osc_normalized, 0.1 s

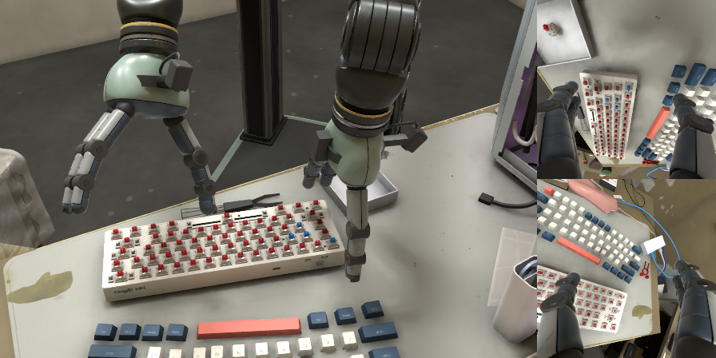R 768 79 158, 67 23 -71, 68 -57 46, 126, tips 0 -75 145, 12 74 147, -12 74 147. L 643 248 67, 3 -12 -99, 84 54 -4, 126, tips 0 75 145, 12 -73 146, -12 -74 147. Camera 1132 362 576, -69 -28 -66, -35 93 -2

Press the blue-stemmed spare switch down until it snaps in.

[0.000, 0.000, 0.000, 0.000, 0.000, 0.000, -1.00, 0.000, 0.000, 0.000, 0.000, 0.000, 0.000, 0.000, 0.000, 0.000, -0.011, -0.005, 0.000, 0.008, 0.011, 0.000, -1.00, 0.000, 0.000, 0.000, 0.000, 0.000, 0.000, 0.000, 0.000, 0.000]
